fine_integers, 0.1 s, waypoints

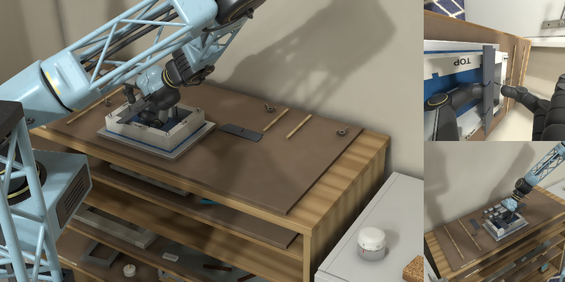R 659 -21 79, 25 70 -67, 23 62 75, 24, tips 0 -26 158, 30 124 158, 0 22 160, -30 123 159. Camera -851 -687 1010, 80 25 -54, 25 -97 -6
65877,-2116,7917,4833,27104,12151,2424,0,-2566,15832,3034,12400,15769,0,2188,15981,-3034,12269,15885

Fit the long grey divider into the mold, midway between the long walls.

65893,-2140,7920,4721,27110,12054,1980,0,-2219,15742,3034,12478,15721,0,1888,15981,-3034,12494,15719
